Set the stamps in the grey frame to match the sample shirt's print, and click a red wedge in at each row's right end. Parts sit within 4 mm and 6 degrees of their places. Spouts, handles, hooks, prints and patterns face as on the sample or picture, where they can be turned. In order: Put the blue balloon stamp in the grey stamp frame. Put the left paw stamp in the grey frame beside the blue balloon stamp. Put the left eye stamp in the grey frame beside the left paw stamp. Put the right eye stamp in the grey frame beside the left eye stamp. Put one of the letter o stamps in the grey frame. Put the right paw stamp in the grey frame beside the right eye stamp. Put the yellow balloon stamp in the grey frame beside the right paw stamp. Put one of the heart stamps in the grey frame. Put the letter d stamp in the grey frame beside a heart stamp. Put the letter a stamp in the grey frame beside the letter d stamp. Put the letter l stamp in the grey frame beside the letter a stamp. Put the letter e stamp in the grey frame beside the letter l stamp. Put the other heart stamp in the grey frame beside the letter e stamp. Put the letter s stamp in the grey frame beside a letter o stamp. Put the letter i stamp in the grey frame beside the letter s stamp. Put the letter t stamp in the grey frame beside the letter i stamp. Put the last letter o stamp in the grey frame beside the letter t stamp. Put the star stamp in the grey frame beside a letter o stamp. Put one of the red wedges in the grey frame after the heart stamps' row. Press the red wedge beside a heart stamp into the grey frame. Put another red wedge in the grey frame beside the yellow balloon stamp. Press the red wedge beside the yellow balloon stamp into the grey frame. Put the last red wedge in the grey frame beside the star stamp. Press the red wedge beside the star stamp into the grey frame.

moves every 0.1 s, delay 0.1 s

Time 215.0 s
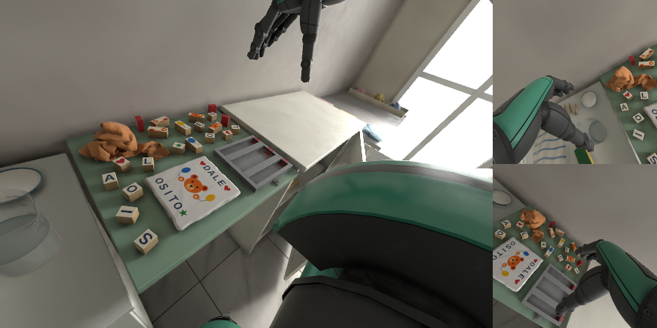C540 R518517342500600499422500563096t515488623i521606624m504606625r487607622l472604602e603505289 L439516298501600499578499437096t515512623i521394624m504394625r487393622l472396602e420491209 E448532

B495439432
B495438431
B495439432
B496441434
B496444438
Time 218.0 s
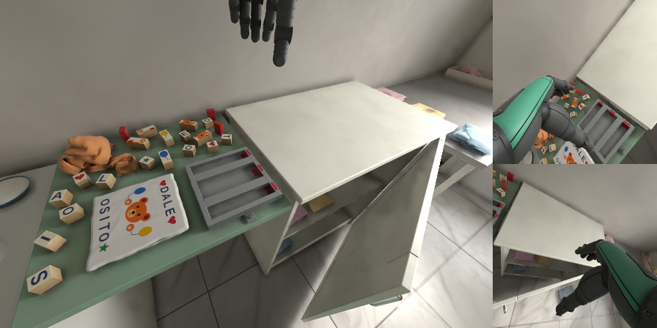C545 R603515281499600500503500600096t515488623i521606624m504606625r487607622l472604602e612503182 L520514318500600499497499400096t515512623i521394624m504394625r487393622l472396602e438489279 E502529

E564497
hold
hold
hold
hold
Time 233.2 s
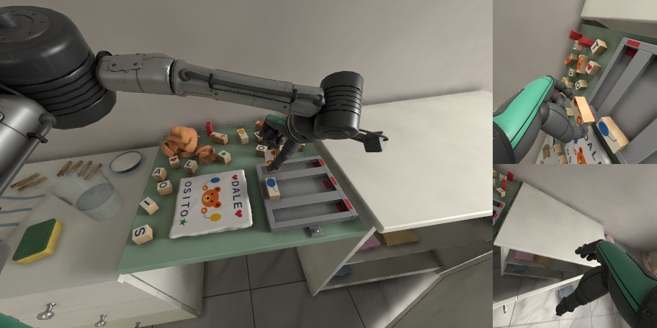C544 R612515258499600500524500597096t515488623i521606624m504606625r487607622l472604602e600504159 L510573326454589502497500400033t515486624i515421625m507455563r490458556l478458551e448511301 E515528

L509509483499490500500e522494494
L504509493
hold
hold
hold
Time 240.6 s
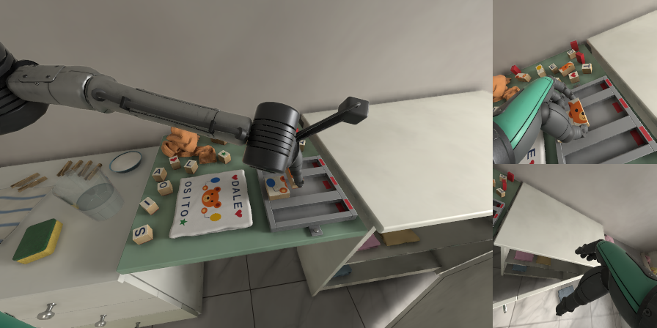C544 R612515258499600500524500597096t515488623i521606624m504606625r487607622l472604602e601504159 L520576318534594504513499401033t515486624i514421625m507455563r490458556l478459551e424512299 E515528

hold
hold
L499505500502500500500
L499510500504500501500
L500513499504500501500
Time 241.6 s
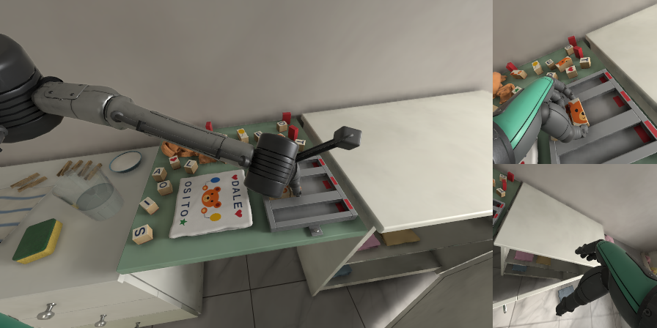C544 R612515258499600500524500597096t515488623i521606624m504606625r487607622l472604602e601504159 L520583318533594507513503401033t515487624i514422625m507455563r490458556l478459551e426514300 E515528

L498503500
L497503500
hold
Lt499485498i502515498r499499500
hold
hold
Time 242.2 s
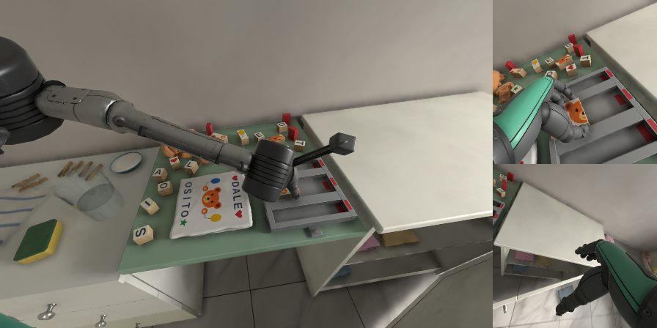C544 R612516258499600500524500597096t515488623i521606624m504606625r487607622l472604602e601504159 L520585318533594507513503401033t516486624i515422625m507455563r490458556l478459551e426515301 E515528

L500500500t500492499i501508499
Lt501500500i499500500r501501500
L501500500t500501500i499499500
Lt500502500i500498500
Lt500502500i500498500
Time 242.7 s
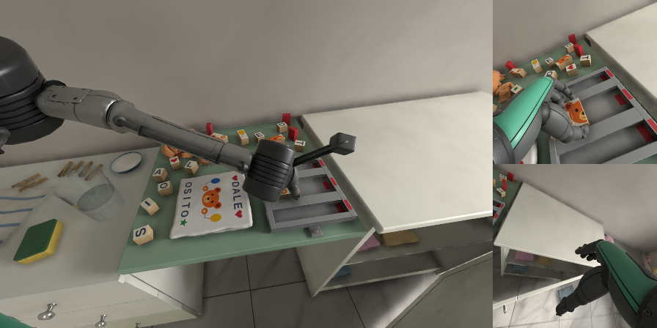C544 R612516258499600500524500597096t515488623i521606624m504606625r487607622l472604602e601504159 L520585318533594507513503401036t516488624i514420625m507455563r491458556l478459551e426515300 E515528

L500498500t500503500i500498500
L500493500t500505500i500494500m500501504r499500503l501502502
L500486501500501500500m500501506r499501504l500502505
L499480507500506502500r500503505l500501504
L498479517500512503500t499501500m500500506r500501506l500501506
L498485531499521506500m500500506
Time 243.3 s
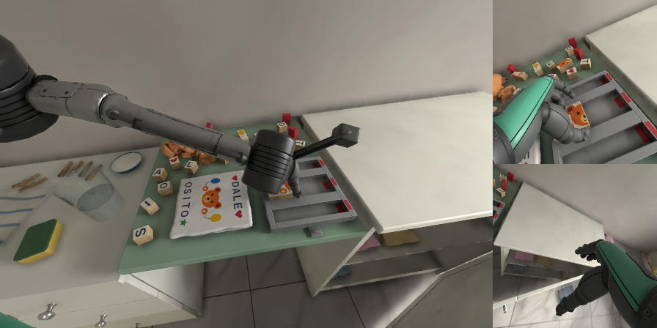C544 R612516258499600500524500597096t515488623i521606624m504606625r487607622l472604602e601504159 L520579320532595506508503400044t516494624i514413625m507456568r490460561l478460555e422513299 E515528

L498494542499530508500r500499503l501500504e484500494
L498498550501535510500r500500502e488500496
L497498552503537510500
L497498551504536509500r500500501
L498499549505535508500
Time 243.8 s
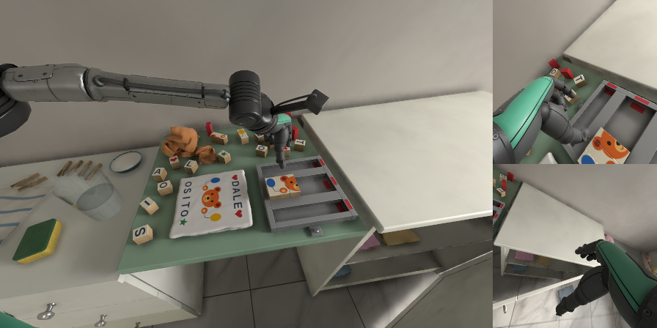C544 R612515258499600500524500597096t515488623i521606624m504606625r487607622l472604602e601504159 L518576341516598492455501410044t515494624i515413625m507456574r490460565l479461559e419513298 E515528

L498500547506535508500
L498501547507535507500
L498505540507531506500
L498511529505523504500
L499513516504513502500
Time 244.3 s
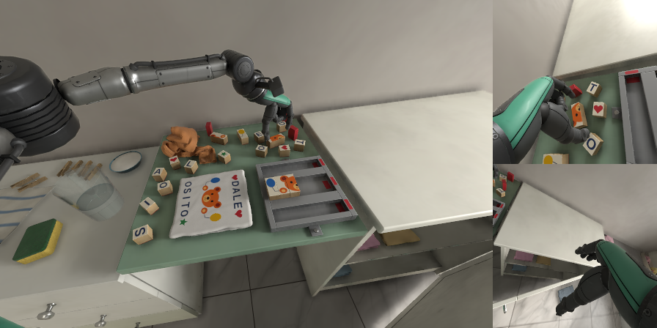C544 R612515258499600500524500597096t515488623i521606624m504606625r487607622l472604602e600504159 L517577363502600496414499448044t515494624i515413625m507456574r490460566l479461559e429524303 E515528

L499511507502506501500
L500506502
hold
L500500500
hold
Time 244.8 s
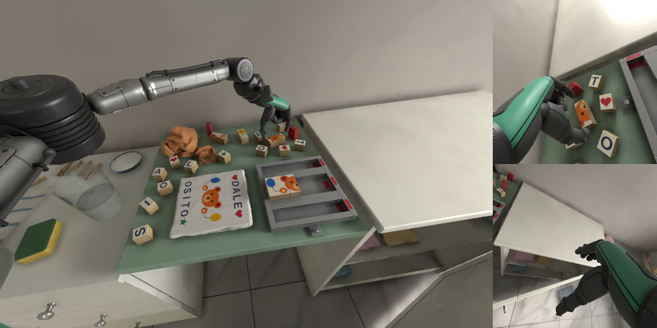C544 R612515258499600500524500597096t515488623i521606624m504606625r487607622l472604602e601504159 L517581366500600498410499456044t515494624i515413625m507456574r490460566l479461559e431526303 E515528

hold
L499506500t500496500i500503500
L499513499t500495500i500504500e500502500
L500515499t500495500i500504500
L501510500t500495500i500505500
L500506500i500505500
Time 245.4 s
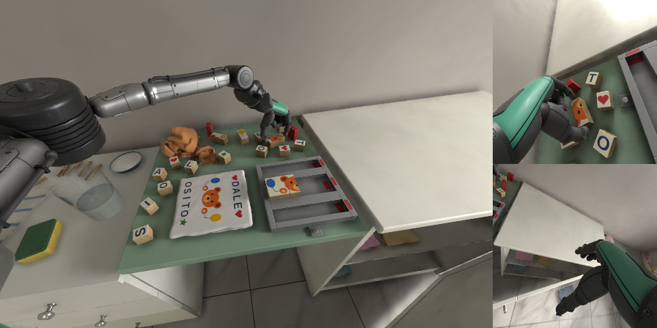C544 R612516258499600500524500597096t515488623i521606624m504606625r487607622l472604602e601504159 L517585366500600499410499456038t515490624i515416625m507456574r490460566l479461559e431527303 E515528

Lt500496500i500505500
Lt501500500i501501500
L500498499t501494500i501506500r500500499l500500499
L500492498501502500500t501489499i501511499m500500497r500500497l500500497
L501484494501506500500t500485498i501514498
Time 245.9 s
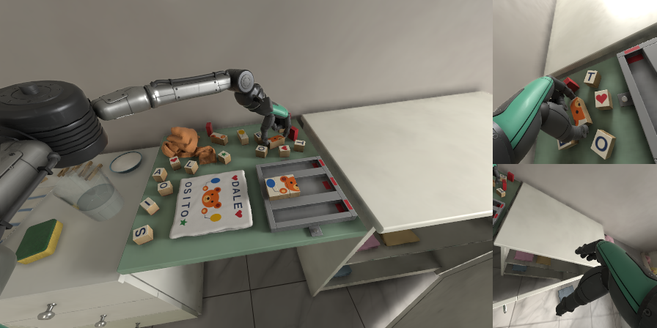C544 R612516258499600500524500597096t515488623i521606624m504606625r487607622l472604602e601504159 L517586366500600499410499456034t515487624i515421626m507456573r490460565l479461558e431528303 E515528

L503471486500516500500m500500497r500500497
L505464477499526500500t500484498i501516498m500500497r500500497l501499498
L507470469500536500500t501485498m500500497l501499498
L508484464500541500500m500500497r500500497l501499498e510503502
L508496461499544500500m500500497r500500497l500500498e516505503
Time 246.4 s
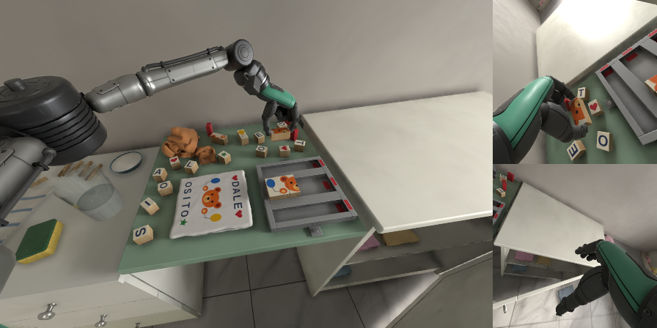C544 R612516258499600500524500597096t515488623i521606624m504606625r487607622l472604602e601504159 L519573354500600500400500501033t515486624i514421625m507456568r490460560l479460555e432527304 E515528

L508499461499545500500
L509500461500545500500i502515498m500500497r500499497l500500498
L509500460500545501500
L509500460500545501500e530501501
L509500461499545501500m500499498r499499499l500499499e531499499
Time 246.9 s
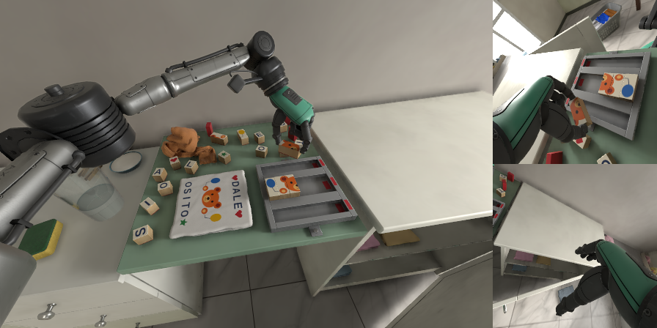C544 R612516258499600500524500597096t515488623i521606624m504606625r487607622l472604602e601504159 L523573337500600500424500564033t515486624i515421626m507456565r490459557l479460552e440530305 E515528

L508500462499543501500e531499499
L508501464499541501500e530500498
L506503471499533501500r500498499l500499499e524500497
L504505479499523501500
L502507489500512500500
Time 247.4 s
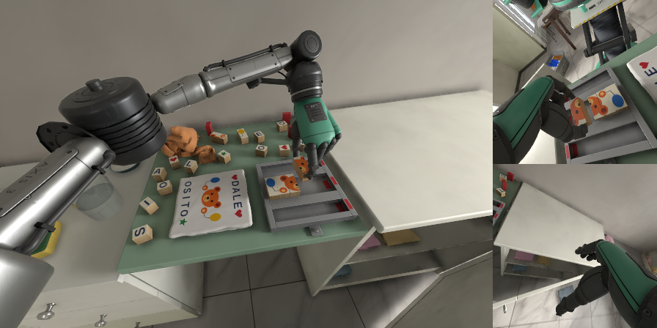C544 R612516258499600500524500597096t515488623i521606624m504606625r487607622l472604602e600504159 L526574320499600500482500598033t515486624i515421626m507455563r490457556l478458551e455529304 E515528

L501509495500505500500
L500506499
hold
L500500500500500500500
hold
hold
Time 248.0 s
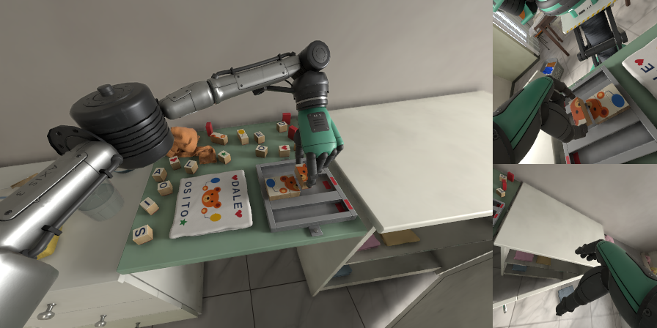C544 R612516258499600500524500597096t515488623i521606624m504606625r487607622l472604602e601504159 L527576319499600500487500599033t515486624i515421626m507455563r490457556l478458551e456531304 E515528

L499505500500500499500
L499510500500500498500
L499512500
L500511499
L500509499
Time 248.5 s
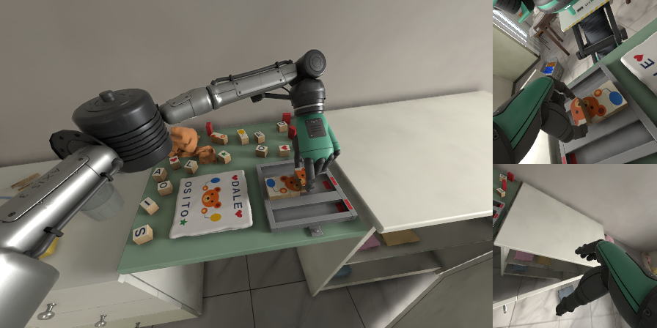C544 R612516258499600500524500597096t515488623i521606624m504606625r487607622l472604602e601504159 L527581319501600499487501599033t515486624i515421626m507455563r490457556l478458551e455533304 E515528

L500508500
L499507500
L499506500
L498504499
L497502500
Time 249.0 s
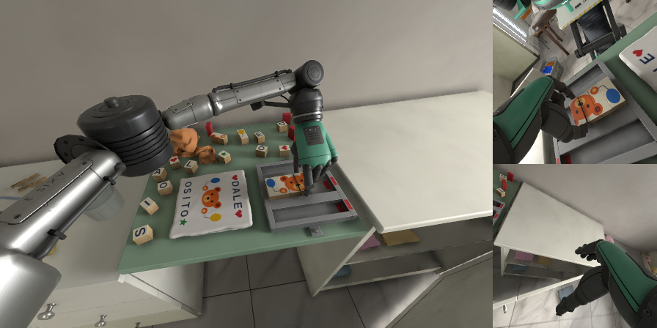C544 R612516258499600500524500597096t515488623i521606624m504606625r487607622l472604602e601504159 L526584319501600499487501599033t515486624i515421626m507455563r490457556l478458551e454535304 E515528

hold
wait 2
L500499500t501492499i501508499
Lt499500500i500501500
Lt500501500i500499500
Lt500502500i500498500
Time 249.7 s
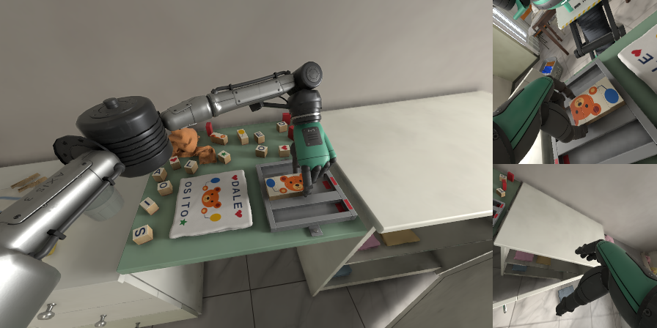C544 R612516258499600500524500597096t515488623i521606624m504606625r487607622l472604602e601504159 L526584319501600499487501599034t515487624i515420625m507455563r490457556l478458551e454535304 E515528

Lt500502500i500498500
L500498500t500503500i500497500
L500491499t500504500i500496500m500501504r500502504l501502502
L497483499m500501506l500501502
L486473500r500502507l500501504e485486502
L472469501500498500500t501500500m499500506r500500504l500501503e470484502
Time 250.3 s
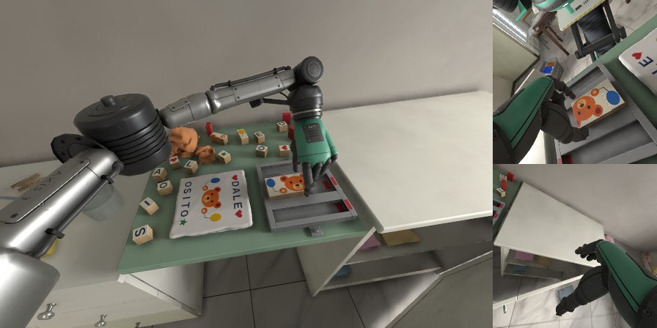C544 R612516258499600500524500597096t515488623i521606624m504606625r487607622l472604602e600504159 L525580319501600500487501599041t514492624i515415626m507456567r490459559l478459553e452533304 E515528

L453477503500496500500m499500506r500500504l501503504e454489502
L438489503499495500500r500500502l501502503e439497497
L428499504499495501500r500500502l501501503e434502492
L426501504499495501500r500500502e435503486
L425501504500495501500e437503480
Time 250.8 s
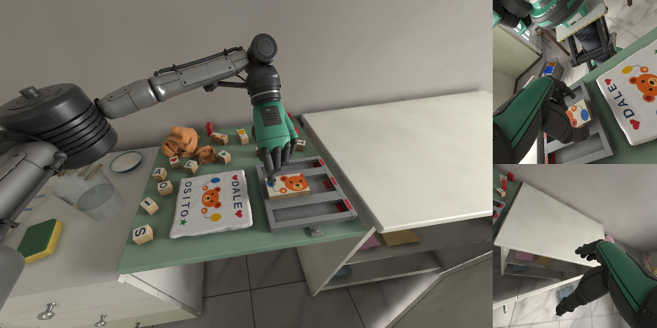C544 R612516258499600500524500597096t515488623i521606624m504606625r487607622l472604602e601504159 L498572320501600500480500598041t515492624i515415626m506456574r490459564l479462558e423530302 E515528

L425500503500495501500r500501501l500500501e442502476
L425500503499495501500r500501501e448501473
L425501503499495501500e453501471
L426501504499495501500e458501469
L430501504500495501500e464501470
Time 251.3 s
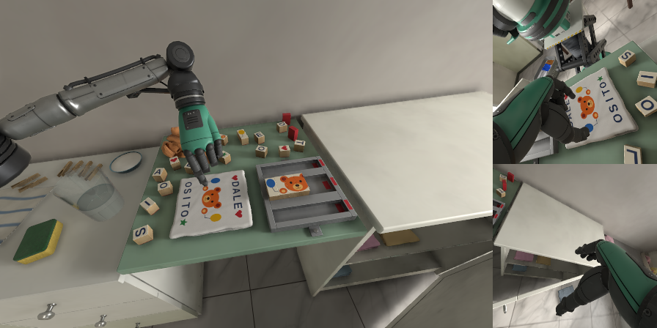C544 R612516258499600500524500597096t515488623i521606624m504606625r487607622l472604602e601504159 L465572322501600500472500596041t515492624i515415626m506456574r490460566l479462559e401531291 E515528

L443500503500496501500
L459501502499497501500
L478500502
L491500501
L498500500500500501500
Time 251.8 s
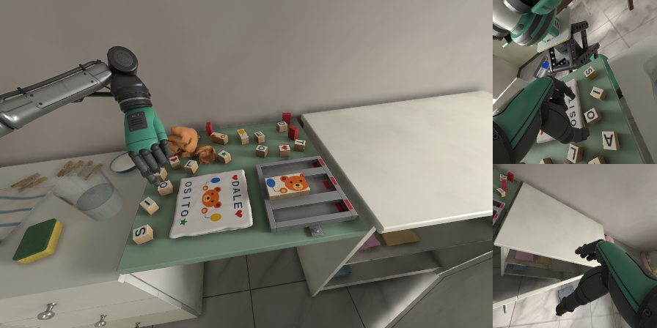C544 R612515258499600500524500597096t515488623i521606624m504606625r487607622l472604602e601504159 L440573323500600499466501594041t515492624i515415626m506456574r490460566l479462559e389531280 E515528

hold
hold
L501503500t500497500i501502500
L501506499t500495500i501504500
L500508499i500504500
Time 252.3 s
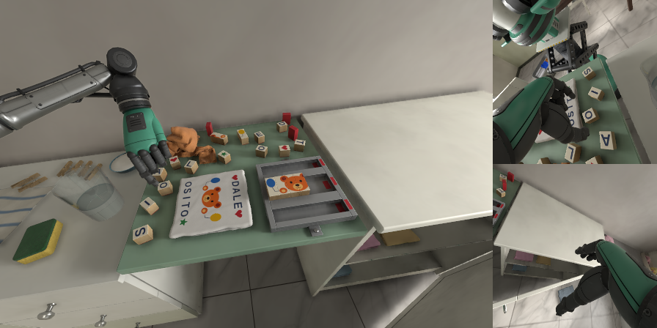C544 R612516258499600500524500597096t515488623i521606624m504606625r487607622l472604602e601504159 L440574323500600499466501594038t515490624i515416626m506456574r490460566l479462559e389531280 E515528

L499508500t500496500i500505500
L500509500t500496500i500505500
L500509500i500505500
L500508500t500497500i500505500
L500508500t500497500i500505500
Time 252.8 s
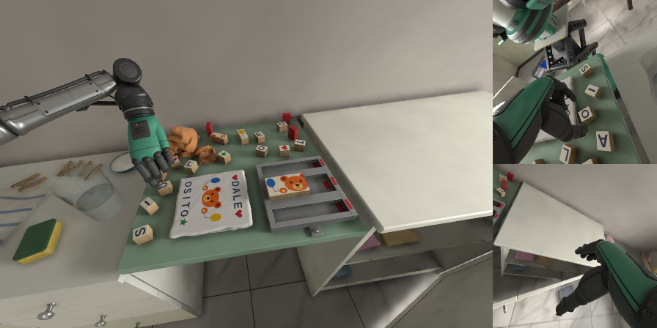C544 R612516258499600500524500597096t515488623i521606624m504606625r487607622l472604602e601504159 L440578323500600499466501594030t515484624i515423626m506456574r490460566l479462559e389532280 E515528

L500508500t500496500i500505500
L500509500t500496500i500505500
L500511500t500496500i500505500
L500514500t500496500i500506500
L500513500t500496500i500506500
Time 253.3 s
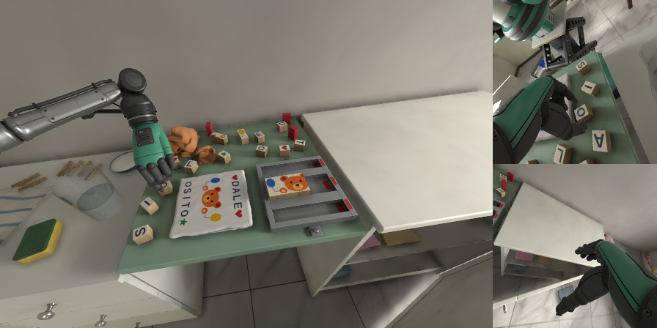C544 R612516258499600500524500597096t515488623i521606624m504606625r487607622l472604602e601504159 L440583323500600499466501594021t515479624i516430626m506456574r490460566l479462559e389534280 E515528

L500510499t500496500i500506500
Lt500496500i500506500
Lt500496500i500506500
Lt499496500i500506500
L500499500t499500500i500503499
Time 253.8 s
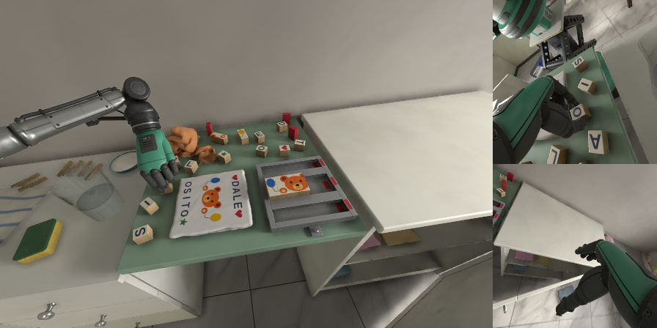C544 R612516258499600500524500597096t515488623i521606624m504606625r487607622l472604602e601504159 L440586323500600499466501594012t516474624i516438626m506456574r490460566l479462559e389535280 E515528

L503494499500499500500t500495499i501507498r500500499l500499500
L509486497500496500500t501489497i501511496m501500497r500500497l500499498
L523473493500488500500t502484496i502513495l501499497
L537465489501480500500m500500497r500500497e499489499
L551470484501472500500t501484496i502514495m500500497r500500497l501499498e498490498
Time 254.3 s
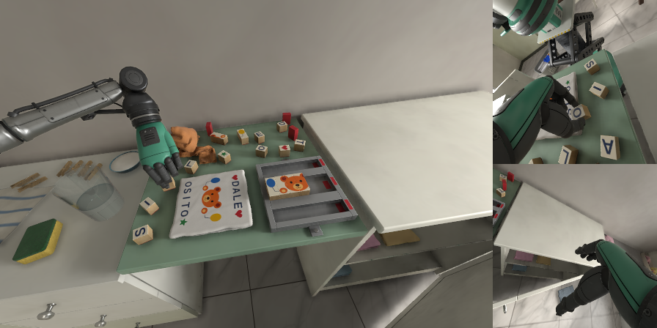C544 R612515258499600500524500597096t515488623i521606624m504606625r487607622l472604602e601504159 L448577320499600499453500588011t515474624i516440625m507456571r490460563l479460556e389533280 E515528

L559482480500467500500m500500497r500500497l500500498e498494498
L564493478499465499500m500500497r500500497l500500498e499498499
L565497479500465499500e501498501
L565500479500464499500t502485496m500500497r500499497l500499498e505498505
L566500478500464498500e509496509
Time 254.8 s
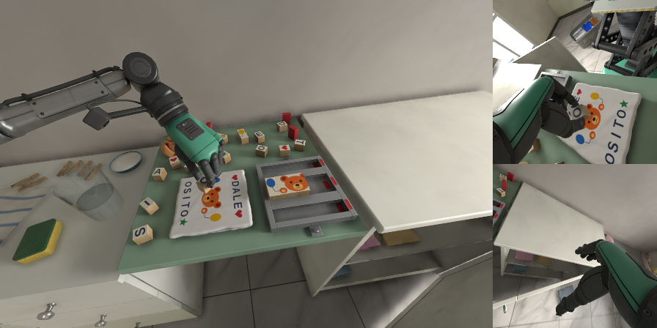C544 R612516258499600500524500597096t515488623i521606624m504606625r487607622l472604602e601504159 L478573310498600499412498548010t515473624i516440625m506456567r490460559l479460554e390531281 E515528

L566500478500464498500
L564500479501465498500m500500497r500499498l500499498
L556500481501469498500
L546500484501475498500
L530503490500484499500m500499499r499499499e520491514
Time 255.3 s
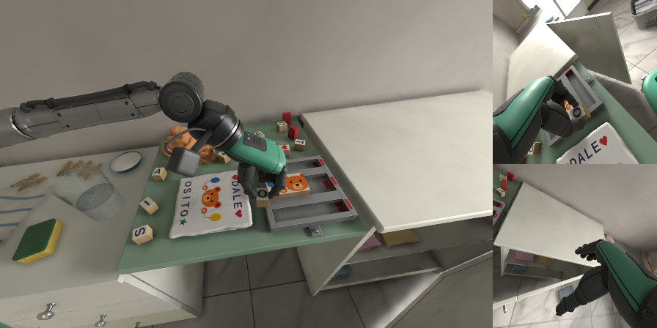C544 R612515258499600500524500597096t515488623i521606624m504606625r487607622l472604602e600504159 L505573301499600499400499499010t515473624i516440625m507456564r490458557l478458551e397527288 E515528

L516507495500491499500e510494507
L505509499
L501508499
L500505500
hold
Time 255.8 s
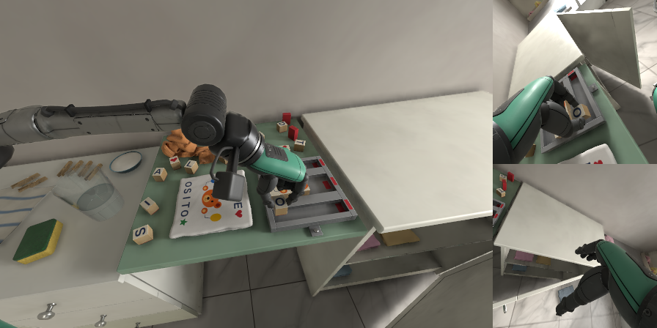C544 R612516258499600500524500597096t515488623i521606624m504606625r487607622l472604602e601504159 L511576299500600498401500487011t515473624i516440625m507455563r490458556l478458551e403526292 E515528

hold
L500500500
hold
L501503500
L503508499501499501500
L503512499
L502512499501499501500
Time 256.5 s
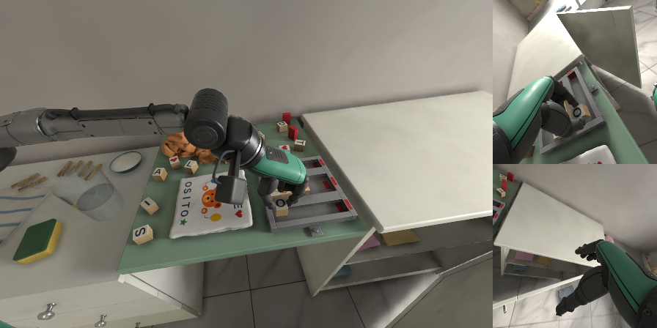C544 R612516258499600500524500597096t515488623i521606624m504606625r487607622l472604602e601504159 L512578299499600499401499486011t515473624i516440625m507455563r490458556l478458551e404527293 E515528

L500511500
L500509500
L499508500
L499506500
L498505500
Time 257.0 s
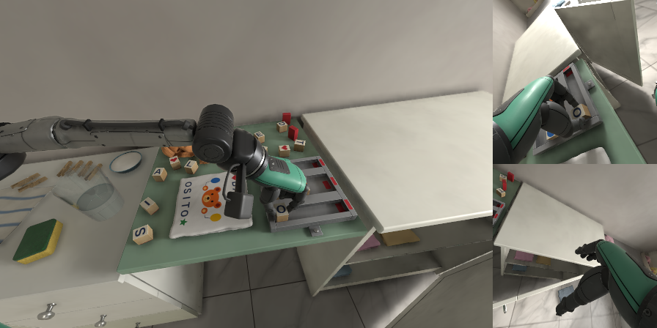C544 R612516258499600500524500597096t515488623i521606624m504606625r487607622l472604602e601504159 L512583299499600500401499486011t515473624i516440625m507455563r490458556l478458551e404528293 E515528

L498503500
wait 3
Lt501492498i501507498
L500500500t500501500i500501500
Li500499500
Lt500502500i500498500
Lt500502500i500498500
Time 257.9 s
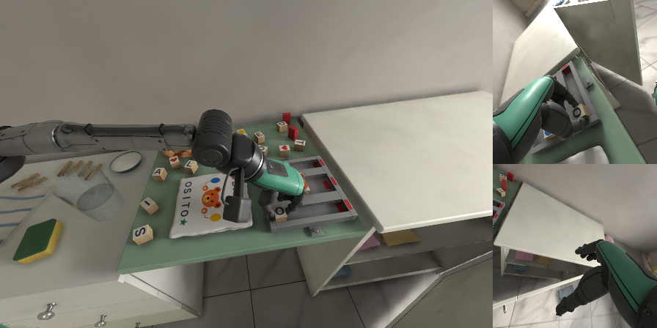C544 R612516258499600500524500597096t515488623i521606624m504606625r487607622l472604602e601504159 L511585299499600500401499486014t515475624i515438625m507455563r490458556l478458551e404529293 E515528

L500498500t500502500i500497500
L499492502500498500500t500507500i499490500m500502503r500500503l500501503
L496484506500493500500t500512500i499484500m500501503r500501504
L491480517500483500500t500516500i500481500m500501507r500502508l501502506
L485481527500473500500t500513500i500485500m500500506
L479488537500465500500t500507500m499500506l500500503e488490491
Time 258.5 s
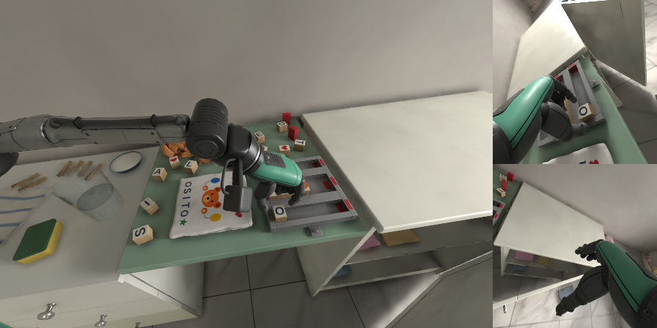C544 R612516258499600500524500597096t515488623i521606624m504606625r487607622l472604602e601504159 L510580302498600500403498475032t515486624i515422626m507456567r490459560l478460554e402527292 E515528

L476495542500459499500t500502500m499500505r500500502l500500502
L475499545500456499500r500500502l500500502
L474500546500455500500m500500502
L474500546500456501500
L475500546501456501500e513495509
